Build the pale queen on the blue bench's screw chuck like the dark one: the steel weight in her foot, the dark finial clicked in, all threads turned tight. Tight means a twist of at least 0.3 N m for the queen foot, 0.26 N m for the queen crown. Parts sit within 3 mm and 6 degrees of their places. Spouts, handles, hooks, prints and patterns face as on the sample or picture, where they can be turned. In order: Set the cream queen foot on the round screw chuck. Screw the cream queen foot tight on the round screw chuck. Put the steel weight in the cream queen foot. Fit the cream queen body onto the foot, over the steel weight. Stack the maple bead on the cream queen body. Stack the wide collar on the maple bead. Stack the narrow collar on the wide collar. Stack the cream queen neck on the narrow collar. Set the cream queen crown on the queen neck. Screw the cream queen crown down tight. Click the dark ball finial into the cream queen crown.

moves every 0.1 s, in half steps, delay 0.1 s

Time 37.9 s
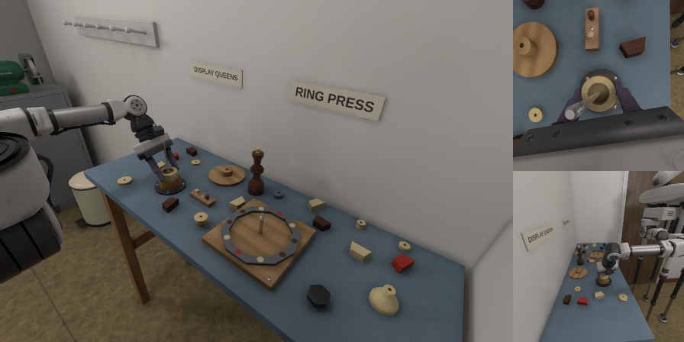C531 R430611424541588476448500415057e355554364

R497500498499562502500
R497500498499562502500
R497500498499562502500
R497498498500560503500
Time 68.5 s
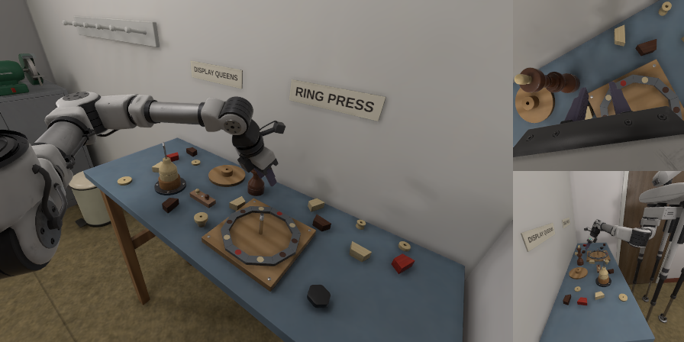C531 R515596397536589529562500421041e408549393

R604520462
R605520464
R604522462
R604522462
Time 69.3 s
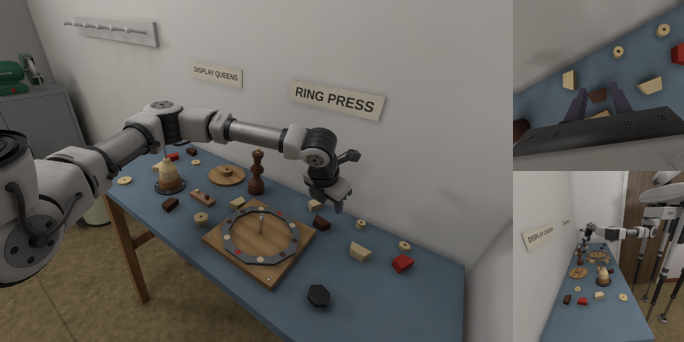C531 R559605382537588529562500421042e454552389

R603522464
R605522464
R605522464
R603520464501500498503
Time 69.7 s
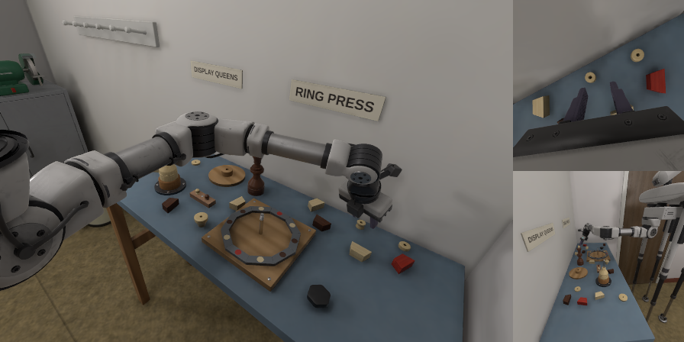C531 R581610375537589529562500421042e475555378

R593518466
R581516472
R558510482
R536504490498500499503
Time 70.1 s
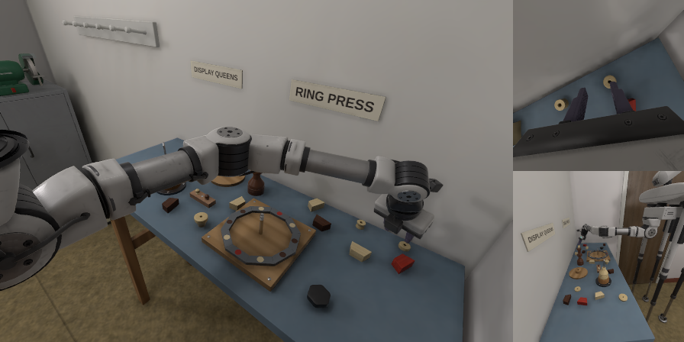C531 R600614369537588529562500421044e491558364

R515500497
R506500499
R502502501
hold
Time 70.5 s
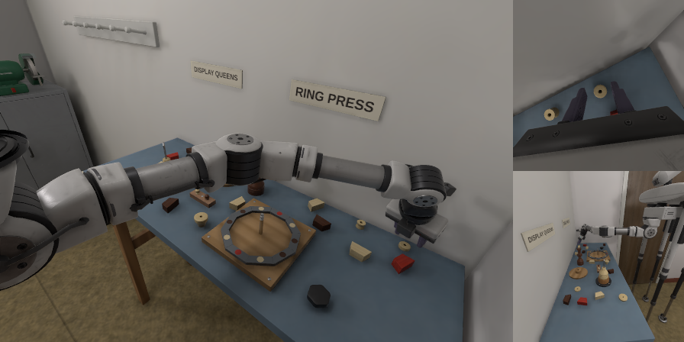C531 R603614368537588529562500421045e492558362

hold
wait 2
R500508500
R500514500
R499524502
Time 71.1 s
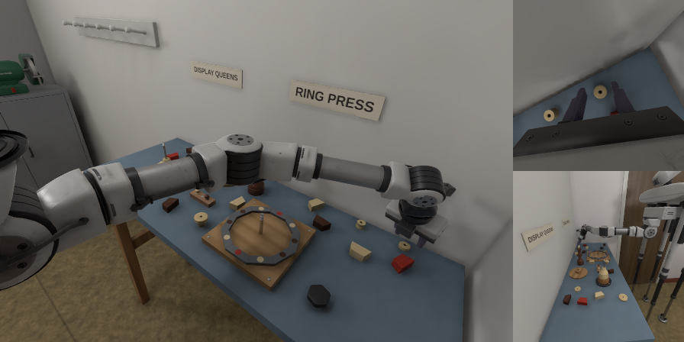C531 R603615368537588529562500421045e492559362

R499530502
R499528502
R500518500
R500508500
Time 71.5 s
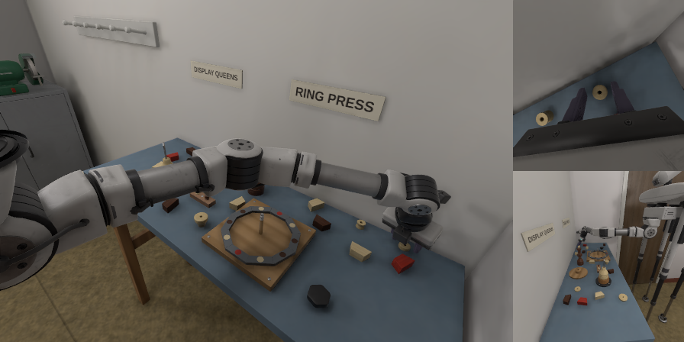C531 R603621368537588529562500421045e492561362

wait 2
R500500500500500500460
R500500500500500500460
R500500500500500500460
hold
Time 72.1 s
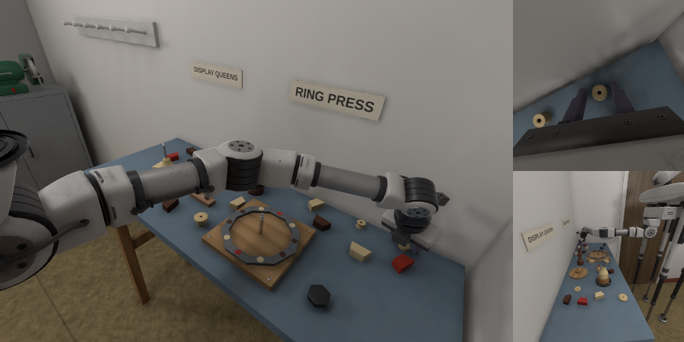C531 R603621368537588529562500421036e492561362

R500500500500500500471
hold
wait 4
R499490502
R492476504
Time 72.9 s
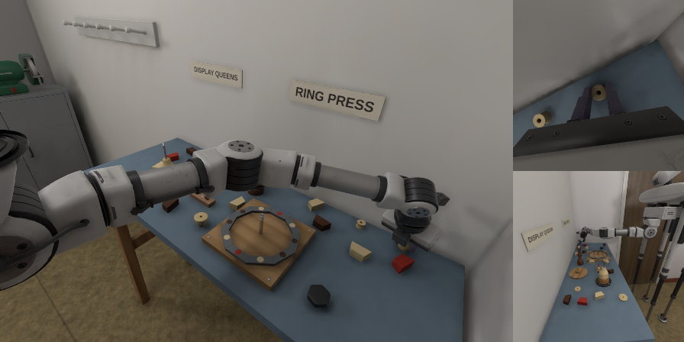C531 R603621368537588529562500421026e492561362

R470462512
R447458519
R422462530
R407472536
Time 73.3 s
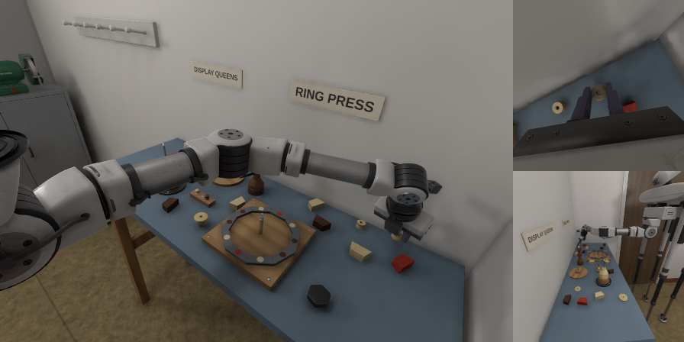C531 R593613372538588529562499421026e483557372

R398476542502500501500
R397476541
R397476541
R397476541499500502500
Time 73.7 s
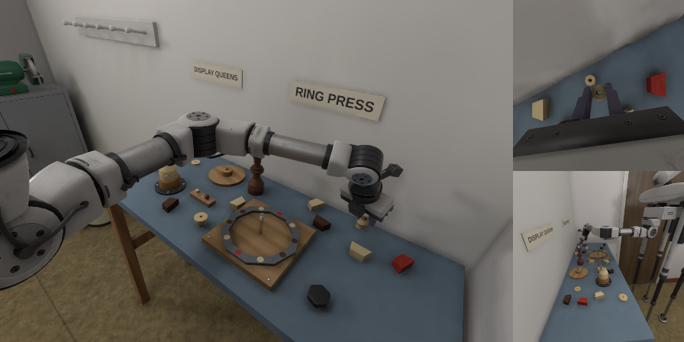C531 R571608380538588530562500421026e463553385

R397478541
R397478541
R398478542
R398476542e397494521
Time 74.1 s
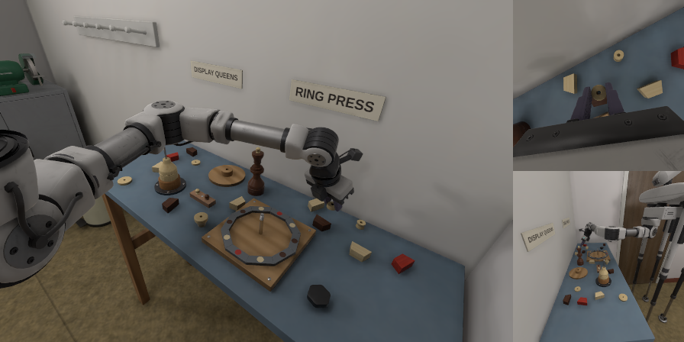C531 R550603388538588529562500421026e441551393

R397476541e395494514
R397478541e391496508
R398476539
R398476539
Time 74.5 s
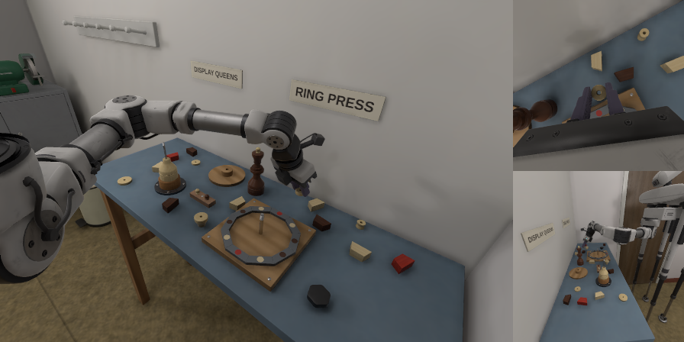C531 R529598395538588529562500421026e419550394

R398478539
R398478542
R399478540
R399476540
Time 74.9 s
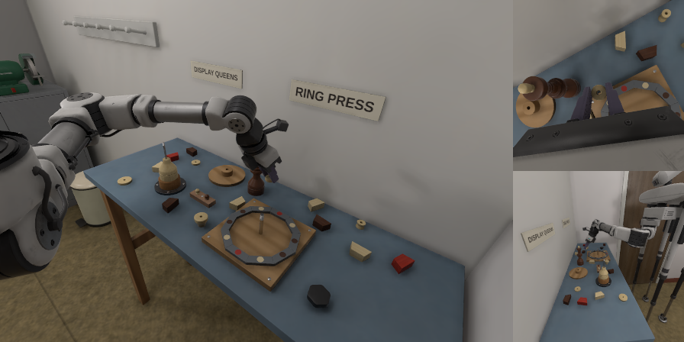C531 R507593403538588529562500421026e396549390

R398476539
R398478539
R399478540
R399476540500500503500
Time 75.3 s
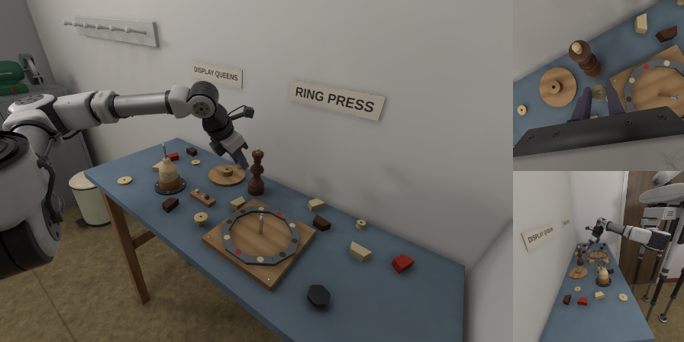C531 R486588411538588529561500421026e376549381

R399476540
R398476539
R397476541
R398478539
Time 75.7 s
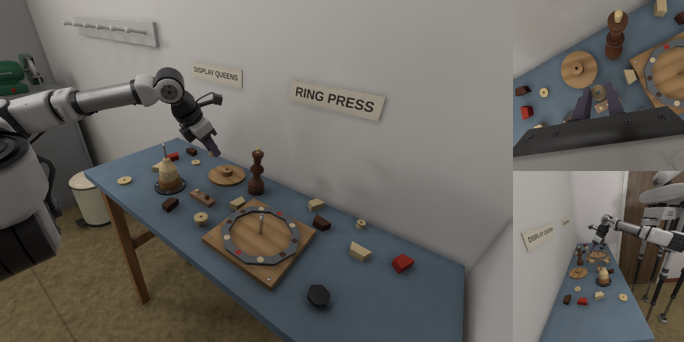C531 R464583419537588529561500421026e361550370

R399478540
R402478540e459512455
R409478535e467512464
R421480529
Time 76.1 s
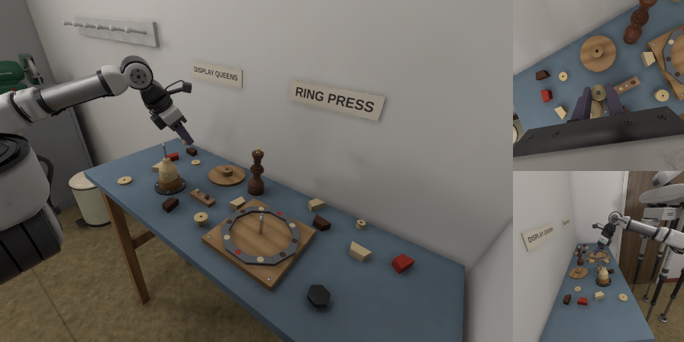C531 R444578426537588529561500421026e352553360

R444484522
R466494514
R485496509
hold
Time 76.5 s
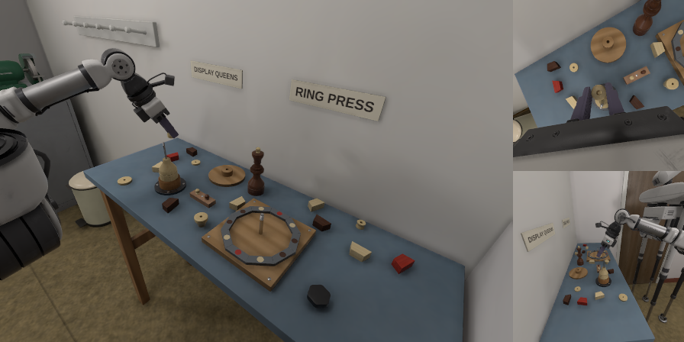C531 R435576430537588529561500421026e350553357

hold
hold
R500502500
hold
hold
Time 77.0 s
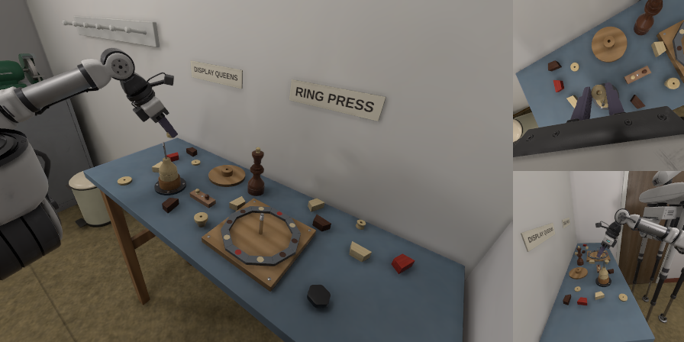C531 R435576430537588529562500421026e350553357

hold
R495502496
R489502491
R483504486
R480506484
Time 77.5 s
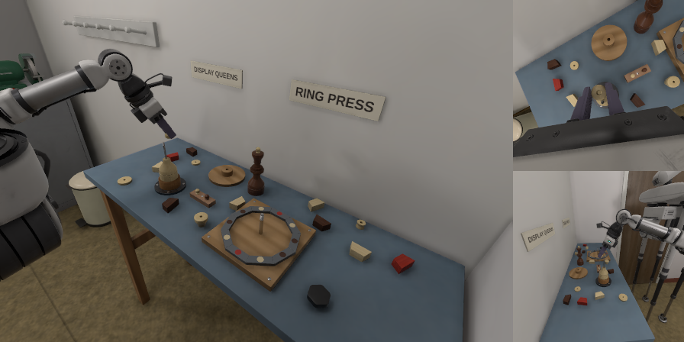C531 R433576428537588529562501421026e348554355

R481508485
R486508489
R492506494
R495506496
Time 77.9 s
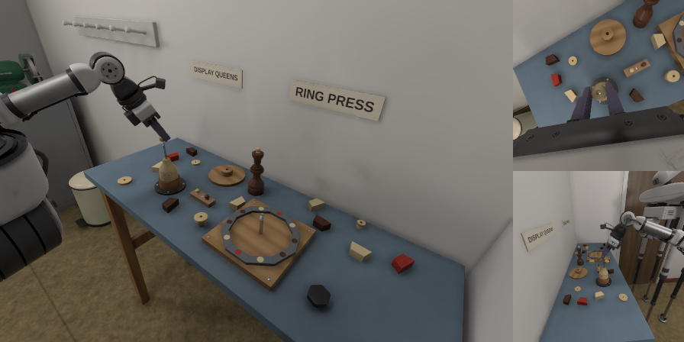C531 R430578426537588529562500421026e346556352

R498506499
R498506499
R500508500
R500510500
